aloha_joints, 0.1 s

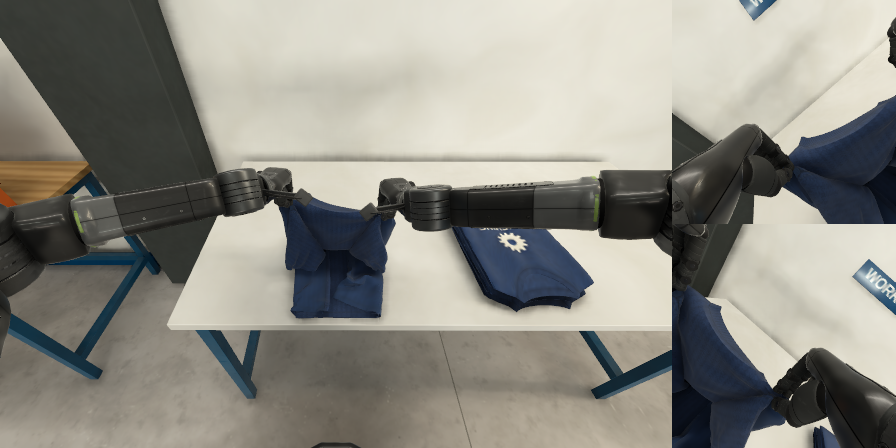R joints 99 36 -117 101 -153 48 -88, 594 -118 226, 34 6 -94, 93 15 35, 0, tips 16 33 124, 22 48 125, 5 48 126, -13 47 121, -27 49 109. L joints 86 38 -95 99 32 -55 73, 604 118 248, 33 -6 -94, -93 15 -34, 0, tips 14 -43 123, 20 -49 125, 2 -49 126, -13 -47 122, -28 -49 109. Torso joints 375. Base. Head 0 43. Camera 77 0 672, 73 0 -69, 0 -100 0
[1.498, 0.672, -1.652, 1.728, 0.557, -0.955, 1.277, 0.00, 0.014, -0.043, 0.123, 0.020, -0.049, 0.125, 0.002, -0.049, 0.126, -0.013, -0.047, 0.122, -0.028, -0.049, 0.109, 1.728, 0.624, -2.042, 1.759, -2.662, 0.832, -1.533, 0.00, 0.016, 0.033, 0.124, 0.022, 0.048, 0.125, 0.005, 0.048, 0.126, -0.013, 0.047, 0.121, -0.027, 0.049, 0.109, 0.375, 0.000, 0.000, 0.000, -0.001, 0.753]

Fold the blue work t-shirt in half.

[1.492, 0.673, -1.651, 1.731, 0.549, -0.955, 1.281, 0.01, 0.019, -0.068, 0.110, 0.019, -0.033, 0.118, 0.005, -0.039, 0.121, -0.013, -0.047, 0.122, -0.028, -0.049, 0.109, 1.720, 0.624, -2.038, 1.758, -2.669, 0.832, -1.532, 0.00, 0.018, 0.064, 0.111, 0.019, 0.032, 0.117, 0.005, 0.039, 0.121, -0.013, 0.047, 0.121, -0.027, 0.050, 0.109, 0.378, 0.000, 0.000, 0.000, -0.001, 0.754]
